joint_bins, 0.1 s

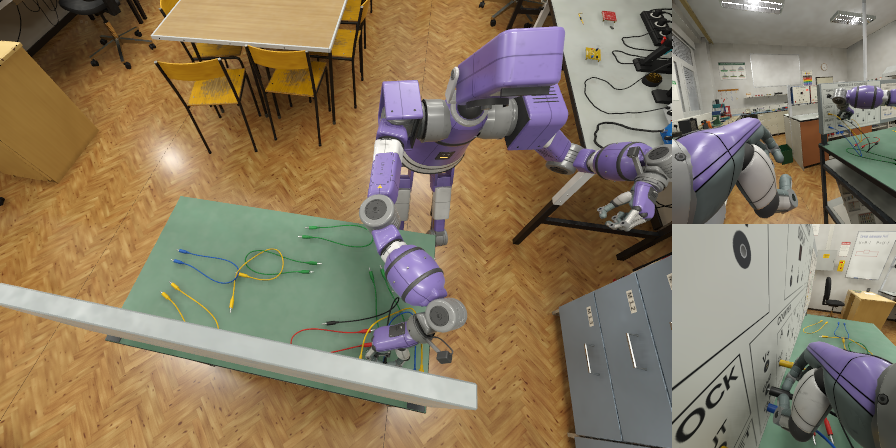R joints 107 18 -69 50 25 -102 133, 714 -275 166, 48 -11 -87, -22 -98 0, 0, tips 18 35 107, 18 56 109, 6 45 62, -10 44 55. L joints 18 44 52 118 104 -86 -1, 372 346 233, 21 -62 -75, -88 21 -42, 10, tips 18 -29 106, 17 -65 108, 6 -44 74, -10 -40 66. Torso joints 432. Base. Camera 790 -358 1018, -49 -3 -87, 2 100 -4

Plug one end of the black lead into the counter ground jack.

128 132 126 137 131 124 132 4 128 128 128 128 128 128 128 128 128 128 128 128 128 128 128 128 128 128 128 28 128 128 128 128 128 128 128 128 128 128 128 128 128 128 128 128
